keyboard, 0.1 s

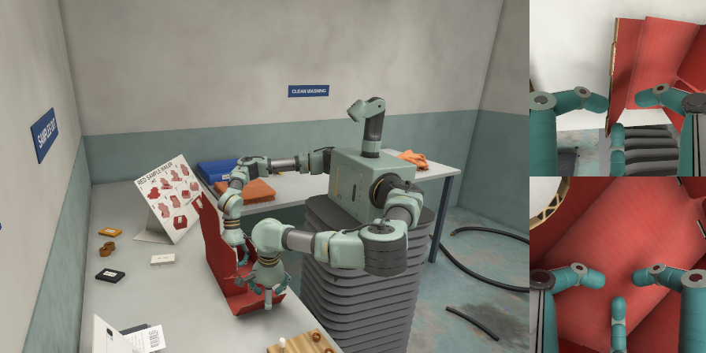R -98 697 981, 7 94 -32, -76 -16 -63, 32, tips 0 -24 128, 22 13 132, -19 12 129. L 20 642 767, 2 98 18, -87 -7 48, 39, tips 0 30 133, 20 -8 126, -26 -15 133. Base. Camera 701, 0 33 94, 100 -2 0

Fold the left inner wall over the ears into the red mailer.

R> z6 L> d4 f3 s6 i1 e1 j1 z2 index 2 -1 1
